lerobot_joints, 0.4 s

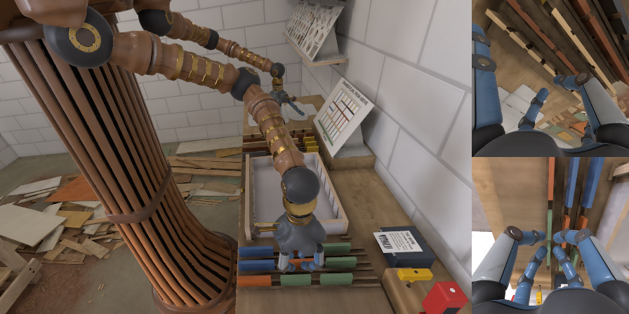R joints -41 64 115 108 -57 -77 -125, 525 -389 156, -1 0 -100, 67 74 0, 29, tips 0 -27 178, 22 0 177, 0 22 177, -22 0 177. L joints 78 73 -117 95 69 -66 116, 560 527 156, 0 0 -100, 2 -100 0, 21, tips 0 22 178, 141 0 162, 0 -19 178, -145 0 158. Torso joints 630. Base. Camera 456 -780 793, -12 82 -56, 99 5 -13
{"right_j1.pos": -40.6, "right_j2.pos": 63.9, "right_j3.pos": 115.2, "right_j4.pos": 108.3, "right_j5.pos": -56.8, "right_j6.pos": -77.3, "right_j7.pos": -125.2, "right_grip.pos": 15, "right_thumb_x.pos": 0.0, "right_thumb_y.pos": -26.6, "right_thumb_z.pos": 177.6, "right_index_x.pos": 22.1, "right_index_y.pos": 0.0, "right_index_z.pos": 176.8, "right_middle_x.pos": 0.0, "right_middle_y.pos": 21.9, "right_middle_z.pos": 176.8, "right_ring_x.pos": -21.9, "right_ring_y.pos": 0.0, "right_ring_z.pos": 176.8, "left_j1.pos": 78.2, "left_j2.pos": 73.3, "left_j3.pos": -116.5, "left_j4.pos": 95.0, "left_j5.pos": 69.4, "left_j6.pos": -66.4, "left_j7.pos": 116.1, "left_grip.pos": 11, "left_thumb_x.pos": 0.0, "left_thumb_y.pos": 22.2, "left_thumb_z.pos": 178.0, "left_index_x.pos": 141.5, "left_index_y.pos": 0.0, "left_index_z.pos": 161.5, "left_middle_x.pos": 0.0, "left_middle_y.pos": -18.8, "left_middle_z.pos": 177.5, "left_ring_x.pos": -145.3, "left_ring_y.pos": 0.0, "left_ring_z.pos": 158.2, "t1.pos": 629.8, "forward.pos": 0.0, "left.pos": 0.0, "turn_left.pos": 0.0}

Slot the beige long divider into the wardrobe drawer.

{"right_j1.pos": -40.2, "right_j2.pos": 60.8, "right_j3.pos": 118.1, "right_j4.pos": 103.1, "right_j5.pos": -53.5, "right_j6.pos": -73.2, "right_j7.pos": -121.7, "right_grip.pos": 17, "right_thumb_x.pos": 0.0, "right_thumb_y.pos": -26.7, "right_thumb_z.pos": 179.4, "right_index_x.pos": 26.9, "right_index_y.pos": 0.0, "right_index_z.pos": 178.7, "right_middle_x.pos": 0.0, "right_middle_y.pos": 27.0, "right_middle_z.pos": 178.6, "right_ring_x.pos": -27.1, "right_ring_y.pos": 0.0, "right_ring_z.pos": 178.7, "left_j1.pos": 76.8, "left_j2.pos": 69.8, "left_j3.pos": -118.8, "left_j4.pos": 89.8, "left_j5.pos": 67.1, "left_j6.pos": -62.9, "left_j7.pos": 114.8, "left_grip.pos": 8, "left_thumb_x.pos": 0.0, "left_thumb_y.pos": 18.4, "left_thumb_z.pos": 176.4, "left_index_x.pos": 143.1, "left_index_y.pos": 0.0, "left_index_z.pos": 160.0, "left_middle_x.pos": 0.0, "left_middle_y.pos": -13.0, "left_middle_z.pos": 175.3, "left_ring_x.pos": -141.4, "left_ring_y.pos": 0.0, "left_ring_z.pos": 161.6, "t1.pos": 629.2, "forward.pos": 0.2, "left.pos": 0.1, "turn_left.pos": 0.0}
